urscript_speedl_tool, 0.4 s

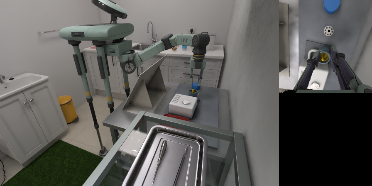R 324 402 844, 0 100 0, 96 0 -29, 30. Base. Camera 544, -3 48 88, 100 6 0

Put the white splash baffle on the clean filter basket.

speedl(in_tool([0.137, 0.029, 0.091, 0.00, 0.00, 0.00]), a=5)
rq_move(183)
set_base([0.000, 0.000, 0.000])
